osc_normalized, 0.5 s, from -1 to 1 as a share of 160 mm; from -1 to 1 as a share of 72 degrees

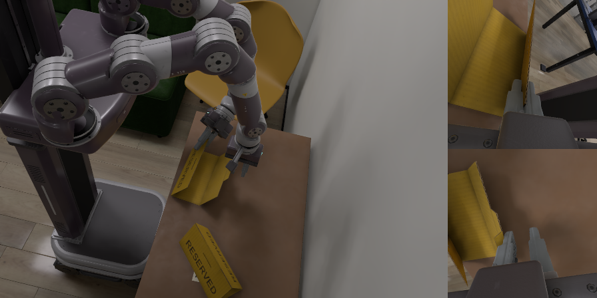R 466 -37 109, 1 1 -100, 99 -13 1, 21. L 330 58 46, -40 -80 -45, -84 11 54, 5. Base. Camera 410 -709 1083, 0 60 -80, 98 17 13

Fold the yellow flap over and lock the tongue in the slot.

[-0.492, 0.060, 0.072, -0.003, 0.000, 0.000, 0.54, -0.001, 0.002, 0.000, 0.000, 0.000, 0.000, 0.99, 0.000, 0.000, 0.000]
